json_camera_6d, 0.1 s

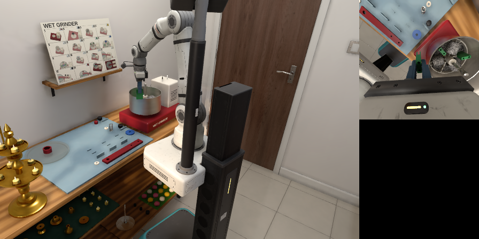R -229 -167 1489, -7 89 46, -25 -46 85, 12. Base. Camera 1611, 6 -89 -46
{"arm": {"position": [-0.229, -0.167, 1.489], "rotation": [-0.967, 0.057, -0.250, -0.248, -0.457, 0.854], "gripper": 0.012}, "base": [0.000, 0.000, 0.000]}

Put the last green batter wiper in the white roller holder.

{"arm": {"position": [-0.200, -0.204, 1.526], "rotation": [-0.990, 0.009, -0.140, -0.128, -0.460, 0.878], "gripper": 0.000}, "base": [0.000, 0.000, 0.000]}
